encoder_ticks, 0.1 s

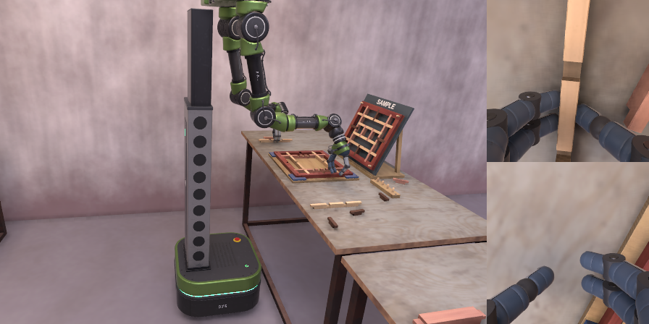R joints 2 5 85 -36 -72 -114, 529 -297 75, 0 0 -100, -46 89 0, 23, tips 0 -21 145, 12 19 147, -12 19 147. L joints 23 7 72 -40 -66 -101, 460 453 10, 0 0 -100, 1 100 0, 9, tips 0 13 145, 12 -13 146, -12 -13 147. Torso joints 774. Base. Camera -296 -1723 677, 23 91 -34, 97 -22 5
2068,2108,3017,1636,1228,756,23,0,-21,145,12,19,147,-12,19,147,2312,2125,2872,1595,1292,896,9,0,13,145,12,-13,146,-12,-13,147,774,0,0,2048

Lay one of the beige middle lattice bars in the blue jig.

2068,2108,3017,1636,1228,756,23,0,-21,145,12,19,147,-12,19,147,2306,2111,2930,1606,1257,864,0,0,-1,138,12,-2,142,-12,-2,142,774,0,0,2048
